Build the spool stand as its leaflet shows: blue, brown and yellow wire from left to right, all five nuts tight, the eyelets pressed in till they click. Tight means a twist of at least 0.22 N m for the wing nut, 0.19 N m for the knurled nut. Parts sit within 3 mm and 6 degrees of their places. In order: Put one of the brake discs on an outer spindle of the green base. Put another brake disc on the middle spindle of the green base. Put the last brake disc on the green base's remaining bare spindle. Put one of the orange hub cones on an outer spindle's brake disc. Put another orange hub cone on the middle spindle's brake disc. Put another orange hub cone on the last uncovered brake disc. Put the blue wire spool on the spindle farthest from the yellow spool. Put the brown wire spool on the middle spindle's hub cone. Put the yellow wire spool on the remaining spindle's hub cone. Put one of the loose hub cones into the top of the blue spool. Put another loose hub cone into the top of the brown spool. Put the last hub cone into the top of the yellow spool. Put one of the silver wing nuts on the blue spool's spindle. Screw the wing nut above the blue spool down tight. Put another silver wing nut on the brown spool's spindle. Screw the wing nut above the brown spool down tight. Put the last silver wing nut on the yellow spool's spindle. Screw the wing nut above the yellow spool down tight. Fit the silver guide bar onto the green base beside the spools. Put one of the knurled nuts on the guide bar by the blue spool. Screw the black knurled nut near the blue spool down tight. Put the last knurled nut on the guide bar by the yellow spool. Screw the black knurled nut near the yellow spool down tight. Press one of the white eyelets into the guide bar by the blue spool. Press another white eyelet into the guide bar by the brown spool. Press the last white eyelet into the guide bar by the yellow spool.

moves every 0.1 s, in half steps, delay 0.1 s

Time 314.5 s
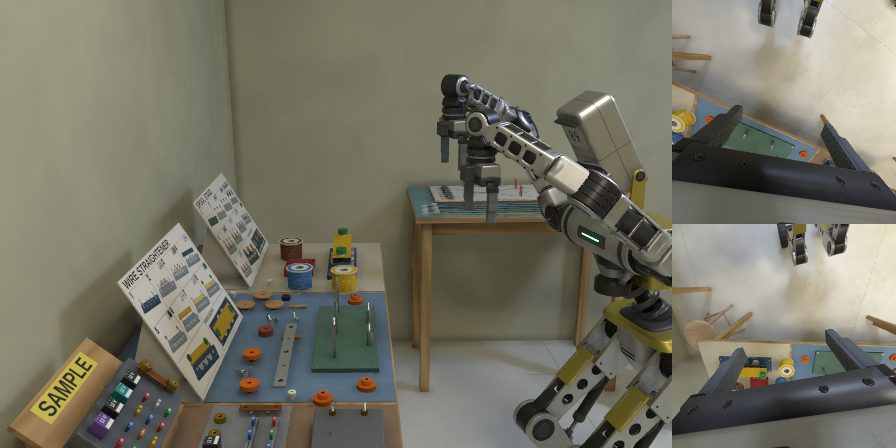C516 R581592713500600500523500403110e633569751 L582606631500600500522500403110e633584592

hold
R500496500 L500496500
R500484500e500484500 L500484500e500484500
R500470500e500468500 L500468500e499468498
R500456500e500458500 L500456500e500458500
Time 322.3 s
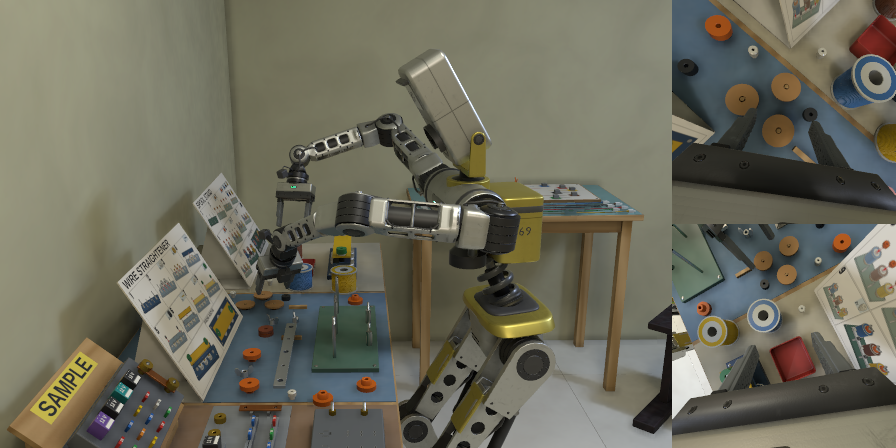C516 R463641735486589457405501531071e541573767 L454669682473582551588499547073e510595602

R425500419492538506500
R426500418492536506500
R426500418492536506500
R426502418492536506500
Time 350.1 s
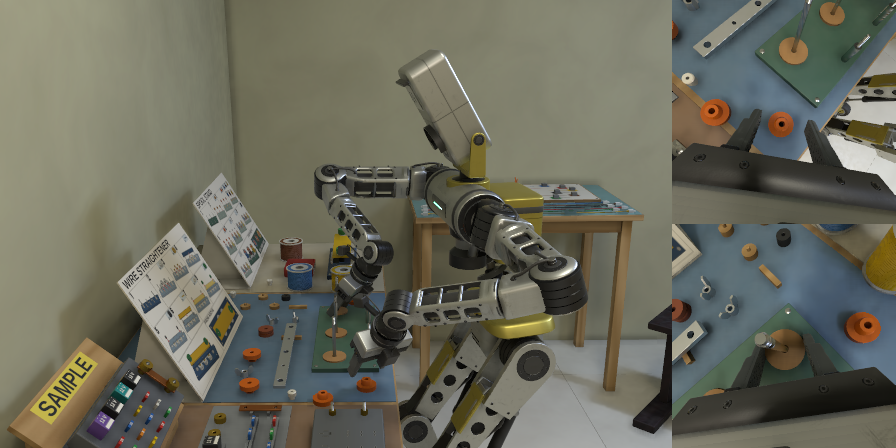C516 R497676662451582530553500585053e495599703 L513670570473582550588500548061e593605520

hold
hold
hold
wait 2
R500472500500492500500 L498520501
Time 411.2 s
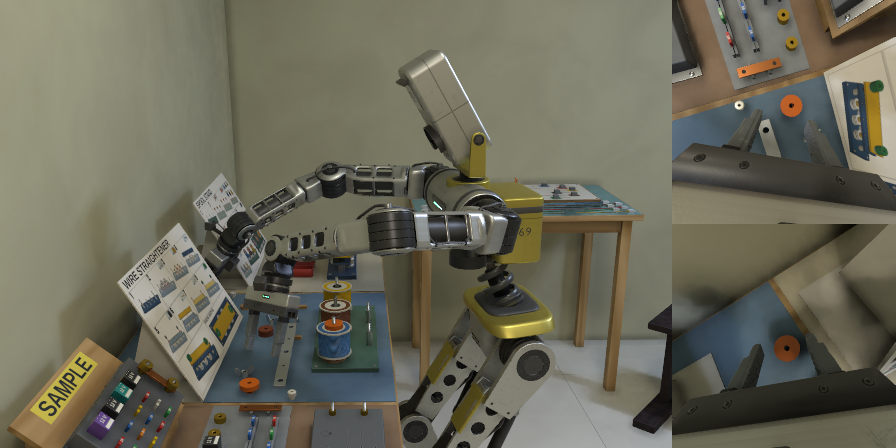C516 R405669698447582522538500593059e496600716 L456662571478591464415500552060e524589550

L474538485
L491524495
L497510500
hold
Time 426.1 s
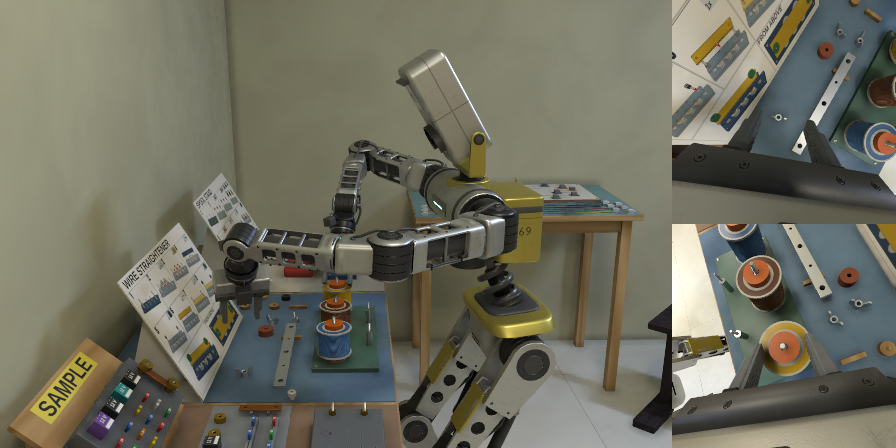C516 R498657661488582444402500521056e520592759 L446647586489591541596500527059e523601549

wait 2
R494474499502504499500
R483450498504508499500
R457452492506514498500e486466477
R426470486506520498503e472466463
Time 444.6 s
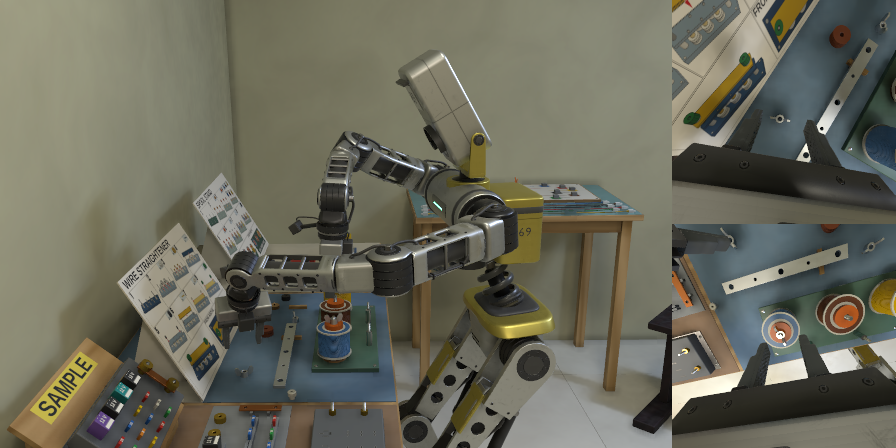C516 R495639602494600500503500600041e509572672 L446663586488591540596499529059e523609549

R491470520500462503500 L500522500
R490472522498462504500
R490476522498462504500
R489476525498462504500
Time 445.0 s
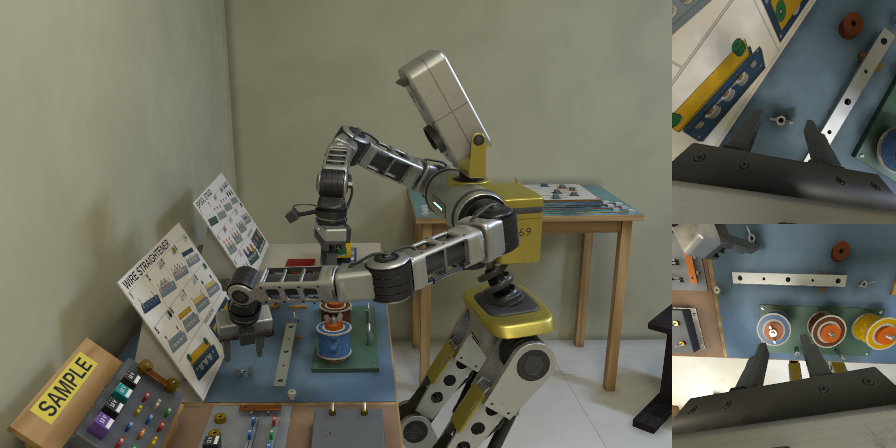C516 R493632606492600498474500597044e508569678 L446669586488591540595500530059e523612550

R488478526498462504500
R489480527498462504503
R489484527498462504500
R487486529498462504503
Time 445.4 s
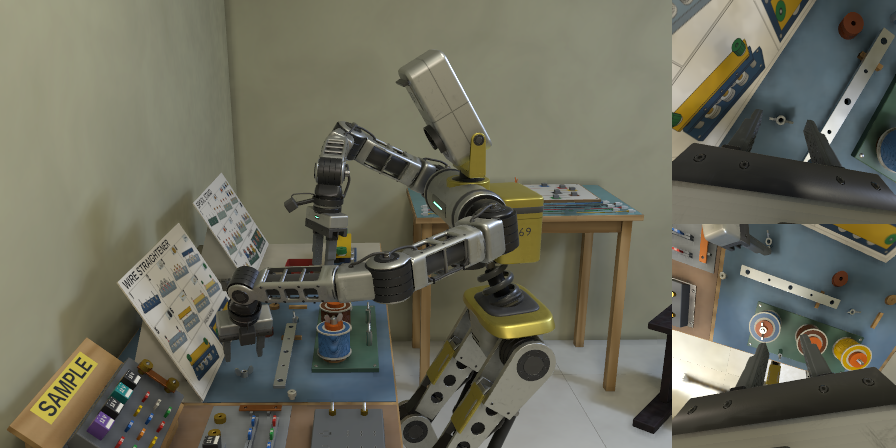C516 R490627611490599493447500585046e506568686 L446669586488591540595500530059e523612550

R486486530497462503500
R487488532498464501500
R487490532498464501500
R489492530497462503500
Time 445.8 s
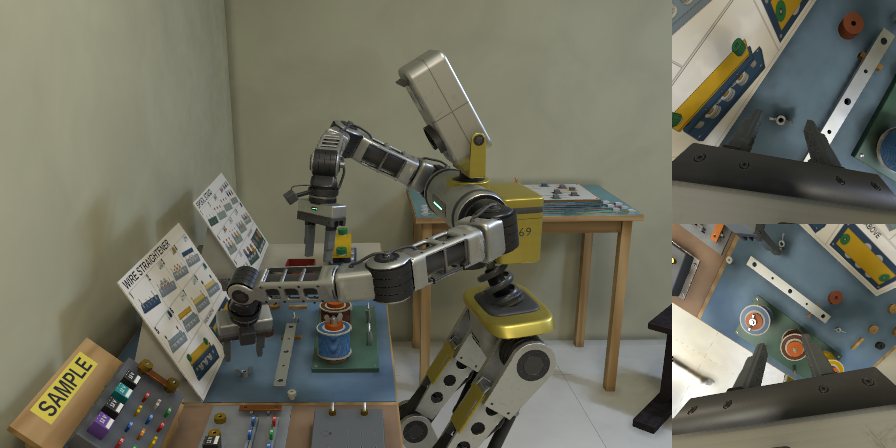C516 R487624618490599489426500567049e503568695 L446669586488591540595500530059e523612550

R487494532497462503500
R487494532497462503503
R487494532496462501500
R489496533496462501504
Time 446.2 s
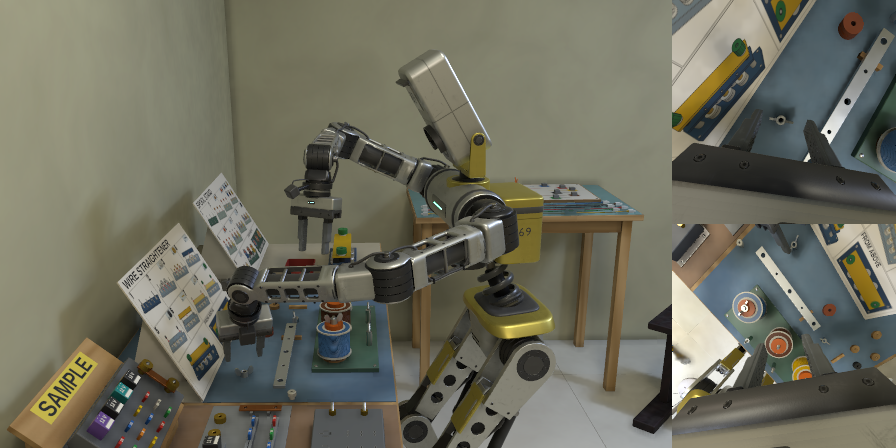C516 R485623624492598484410500543049e502571704 L446669586488591540595500530059e523612550

R489498533496462501500
R487498532497462500500
R487500532497462500500
R489500533496462501503e500512531
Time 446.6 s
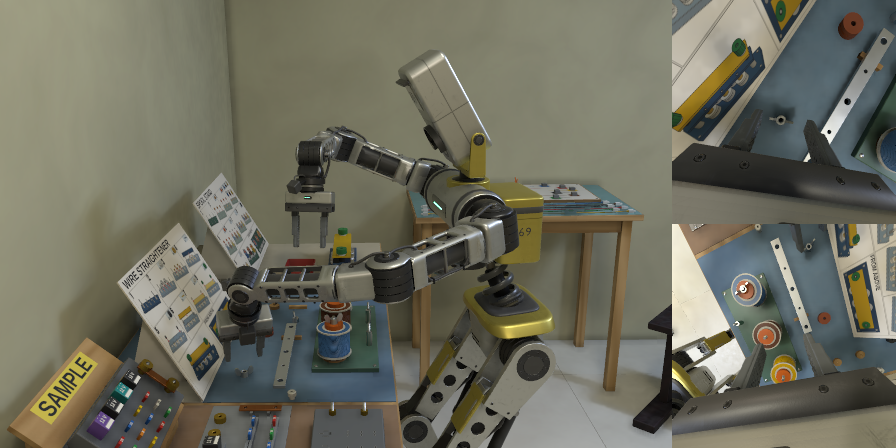C516 R482622632497598479401500515053e500575713 L446669586488591540595500530059e523612550

R490504535496462501500
R489504533497462500500
R489504533496462498500
R489504533496462498500
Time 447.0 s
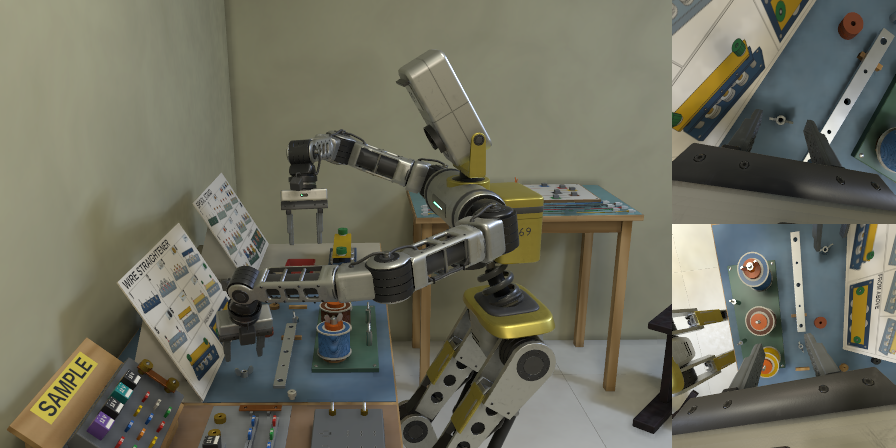C516 R480622639503597476401500487056e500579720 L446669586488591540595500530059e523611550

R489506533496462498500
R490508532496462498503
R489508533497462500500
R490510535497460500500
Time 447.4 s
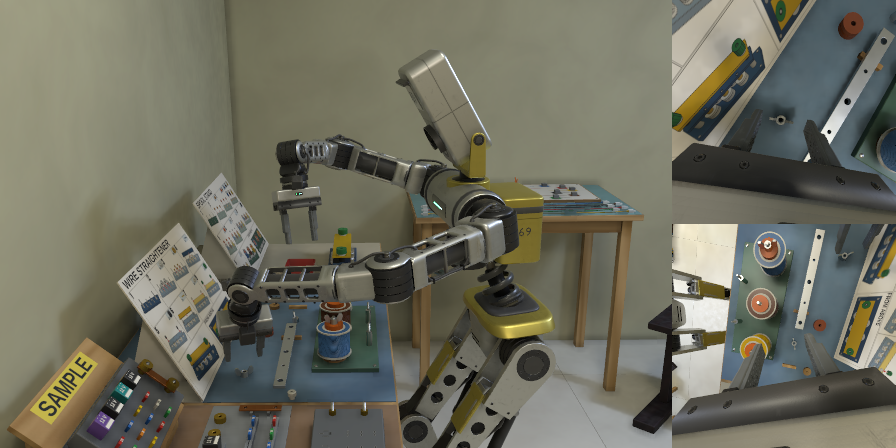C516 R477624646511596475409500459059e500583725 L446669586488591540595500530059e523611550

R491510533496462498500
R491512533497462497500
R489512533497462497500
R490514532497462497500
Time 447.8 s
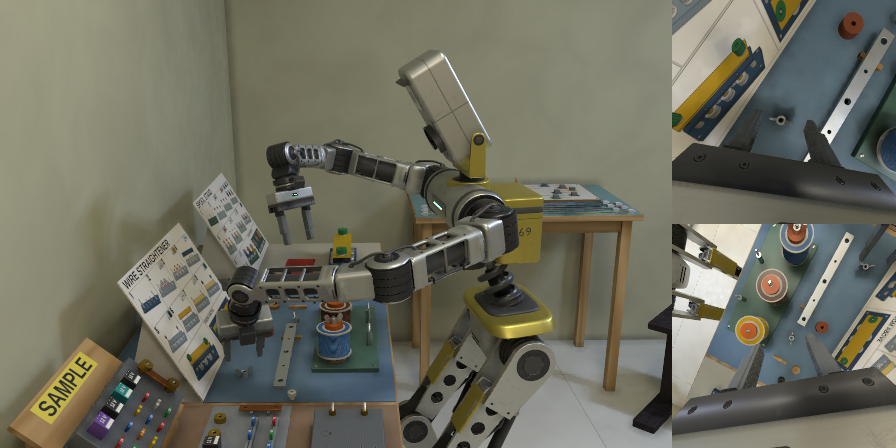C516 R475626653520595477424500435059e500587727 L446669586488591540595500530059e523611550

R490514532497462497500
R490516532497462497500
R490518532499462496500
R490518532499462496500
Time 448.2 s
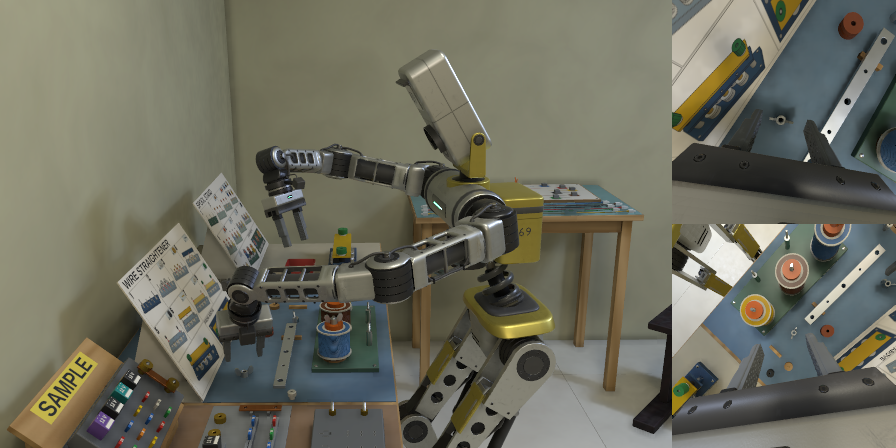C516 R473629660528594481446500416059e499591727 L446669586488591540595500530059e523611550

R492520530499462496500
R492522530500462497500e499504496
R493524529500460497500e499492493
R493524526499460496500e499488490
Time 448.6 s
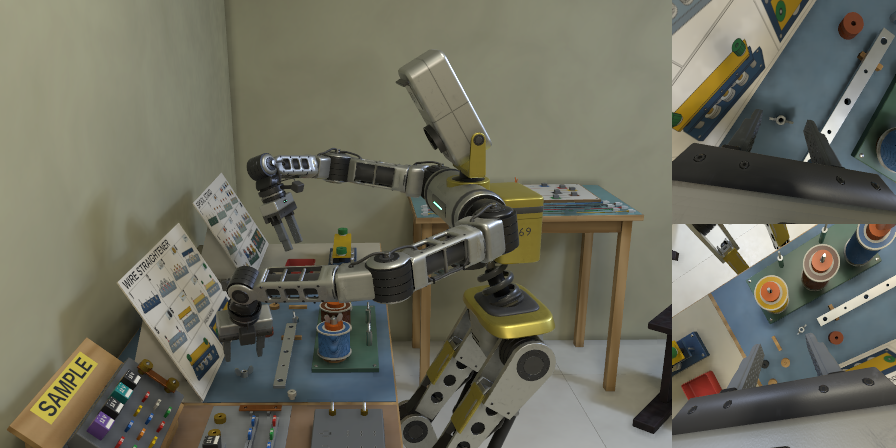C516 R471633666535593489468500405059e499593726 L446669586488591540595500530059e523611550

R492526525499462496500e498490488
R492528525500462497500e495498488
R494532521500462497500e494506487
R496534517502462496500e496514485 L500502500
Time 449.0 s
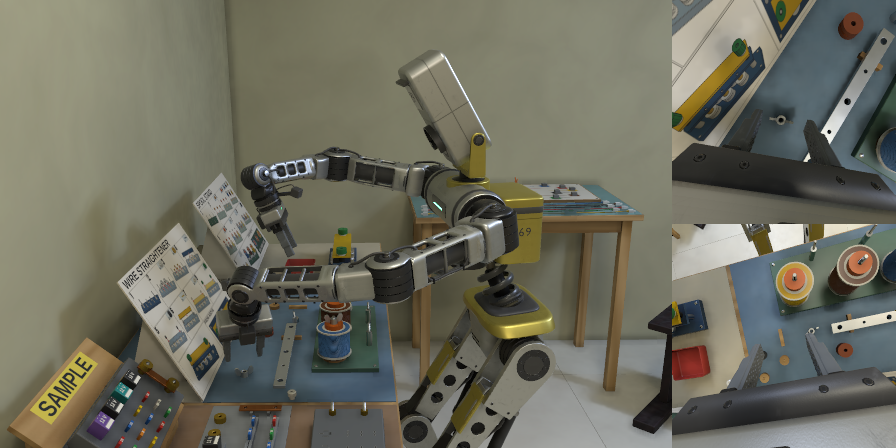C516 R469639673539592500501500400059e498591724 L446669586488591540595500530059e523611550

R497534513502464496500e496516485
R496528508500468497500e496510485
R498518504500480497500
hold
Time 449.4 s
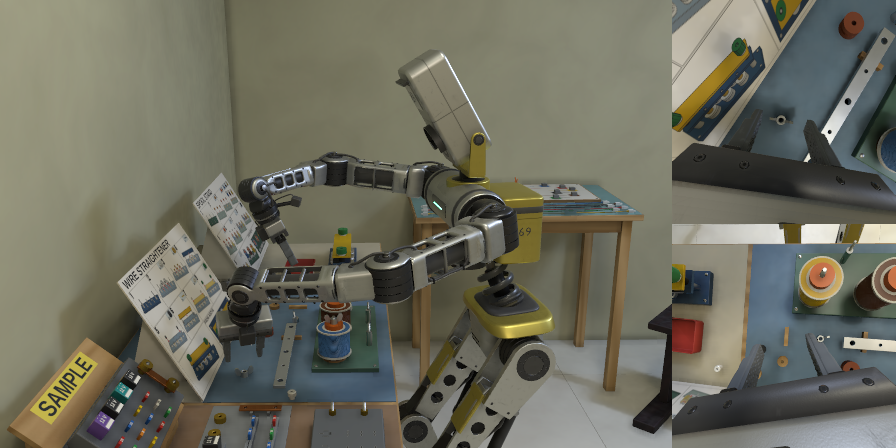C516 R469646676540591511527500404059e497594721 L446669586488591540595500530059e523611550

hold
hold
L500520500
L498540501
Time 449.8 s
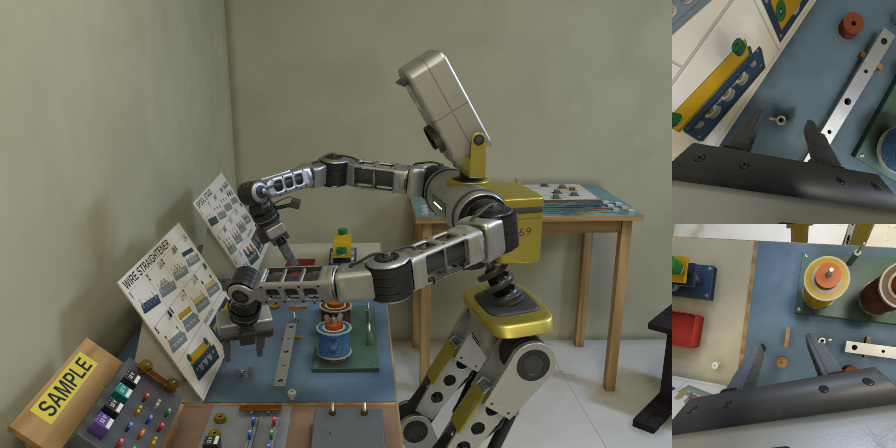C516 R469647676541590513530500405059e497595720 L446669586488591540595500530059e523611550

L498546501
L497536500
L500520500
hold
